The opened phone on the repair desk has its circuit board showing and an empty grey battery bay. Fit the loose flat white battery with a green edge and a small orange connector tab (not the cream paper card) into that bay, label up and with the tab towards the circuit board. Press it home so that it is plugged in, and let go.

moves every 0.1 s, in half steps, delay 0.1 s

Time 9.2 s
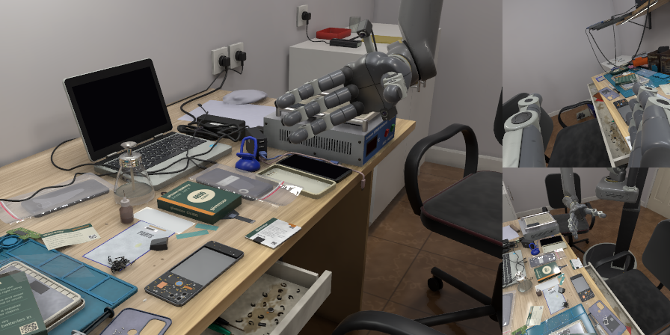C523 R529557439439507421429538559152t500408676i530590678m500590678r470590678e590456503

hold
Ri500503499r500503499
Ri500513494r500513494
Ri500520490r500520490
Ri500528482r500528482
Ri500522485r500522485
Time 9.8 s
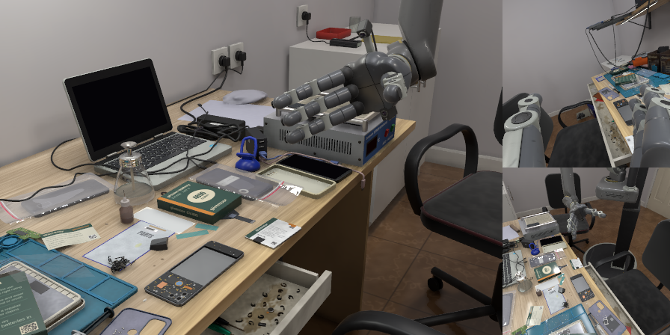C523 R529557439439507421429538559152t500408676i530605672m500590678r470605672e590456503

Ri500515489r500515489
Ri500508494r500508494
hold
Rt500501500m500499500
R500500500504500502500t500509500m500491500
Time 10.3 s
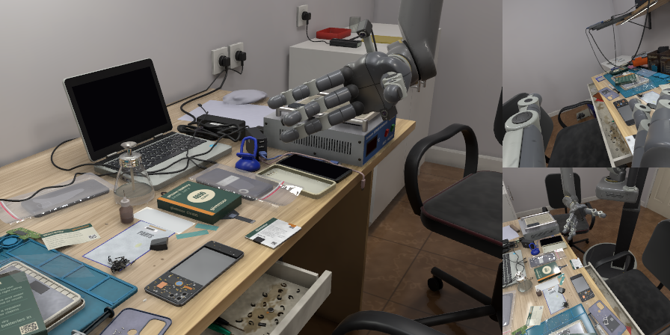C523 R529557439439507421429538559152t500407676i530624658m500590678r470624658e590456503

R497498501509500505500t500512500m500488500
R495498502517498511500t500511500m500489500
R492498502527496517500t500509499m500490499
R487498502538494523500t500508499m500489499
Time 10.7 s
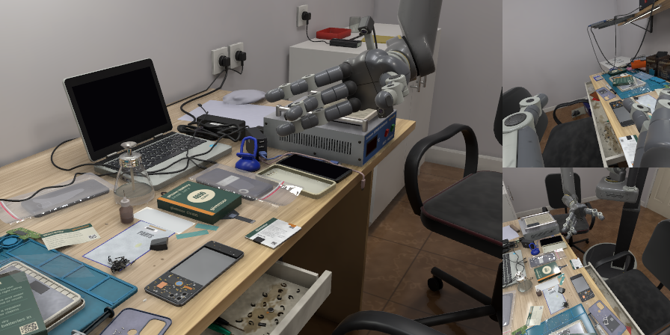C523 R528557440439511421426528561135t500419676i530624658m500577679r470624658e591454501

R485500503546492528500t500507500m500489500
R482502504550488529500t500507500m500488500
R481502506551486528500t500507500m500488500
R482504504551484528500t500507500m500488500
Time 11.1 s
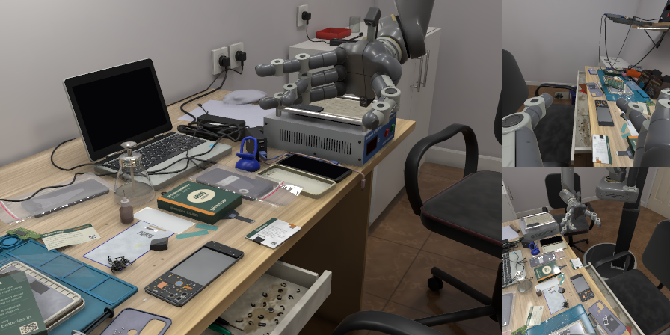C523 R524557440441525423419489558113t500427676i530624658m500564678r470624658e593446495

R482506504550484529500t500508500m500488500
R482508504548482528500t500508499m500488499e506474460
R482508504547478526500t500509500m500488495e504474459
R483508502548476524500t500510500m500488489
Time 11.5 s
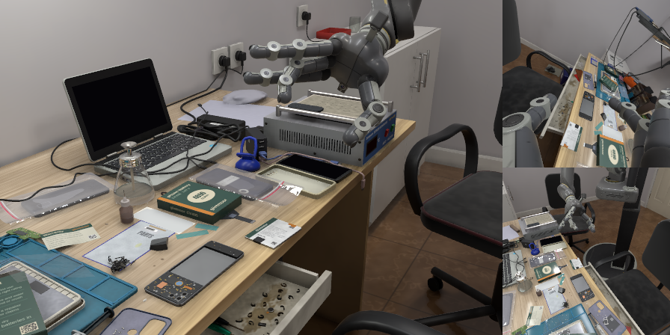C523 R520560441444541428419452535090t500435676i530624658m500549678r470624658e595440487

R485510503548474524500t500510500m500493492
R485512503546472525500t500510500m500496494
R483514502546470525500t500509500
R486514501545468522500t500511493
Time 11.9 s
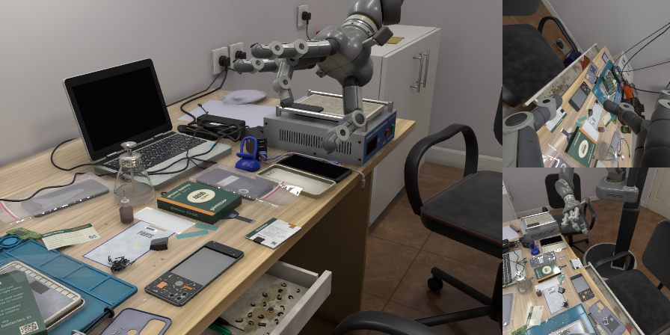C523 R516562442450555434428431497070t500446676i530624658m500539668r470624658e596436481

R487514502546468520500t500512489m500500499
R487516502544466519500t500505499i500500499m500494498r500500499
R486518501542464518500t500510503i500497502m500483495r500497502
R486520501541462517500t500501497i500502498m500501500r500502498
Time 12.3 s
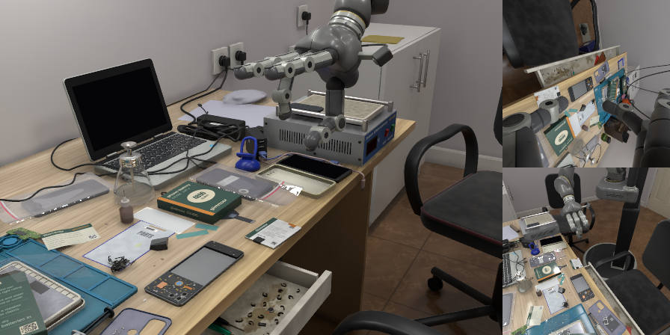C523 R513566443456569443447428455056t500456670i530622659m500536666r470622659e595435476

R488520500541458517500t500505496i500503497m500498499r500503497
R487520502540458515500t500509493i500502499m500494498r500502499e485502469
R488522500538458514500t500498496i500505496m500506501r500505496e482504465
R488524500537456511500
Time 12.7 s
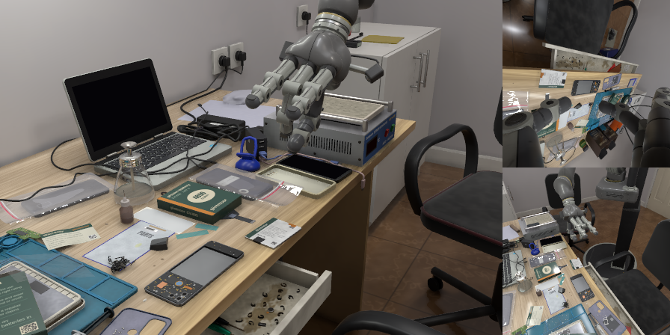C523 R510571444463580452476442422041t500465667i530620662m500529664r470620662e593435471

R488526500535454510500
R488528500535452510500i500502498r500502498
R489530499535452507500
R491530500532452504500t500499500
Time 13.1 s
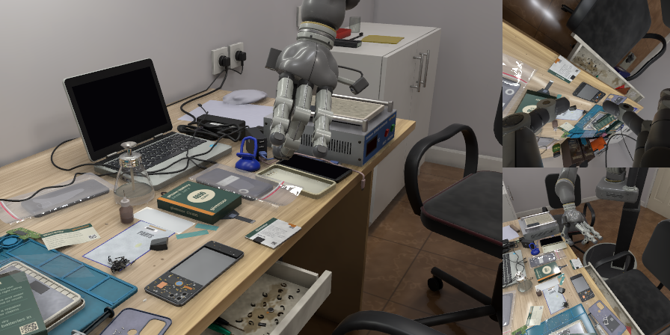C523 R508578444472589463513466407055t500460665i530624657m500538666r470624657e588438465

R490532501530450503500e474522477
R490536501530450503500e473526490
R490540501529450502500e471530491
R489546499528448499500e467536489
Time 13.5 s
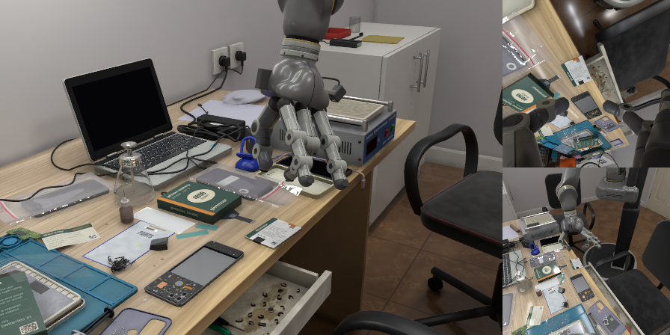C523 R506586444482595476550488414056t500459665i530625657m500539666r470625657e582443460

R491552500526448498500e464544487
R493558501520458497500e463546493
R493562501511476497500
R495552502504492500500
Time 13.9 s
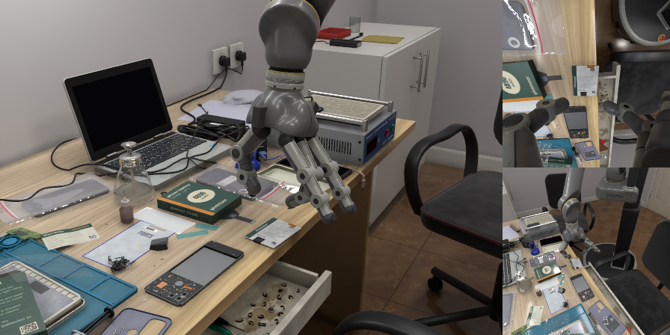C523 R504598445490599487577499436056t500459665i530625657m500539666r470625657e574452459

R500536500502498501500
R500518500
R500506500
hold
